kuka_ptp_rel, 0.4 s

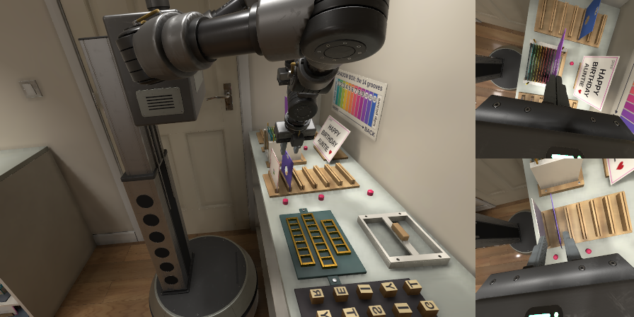R joints 100 37 -124 126 -35 -5 -101, 407 -127 164, -2 48 -88, 100 3 -1, 32. L joints 120 -1 -123 106 -71 24 97, 469 122 268, 0 33 -94, 100 0 0, 0. Torso joints 803. Base. Camera 235 -813 515, 0 88 -47, 100 -5 -8

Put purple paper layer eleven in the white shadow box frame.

R: PTP_REL {A1 -0.02, A2 0.16, A3 -0.03, A4 0.01, A5 0.04, A6 0.04, A7 -0.17}
L: PTP_REL {A1 -2.24, A2 -0.81, A3 -0.63, A4 -0.84, A5 0.34, A6 -1.79, A7 0.52}
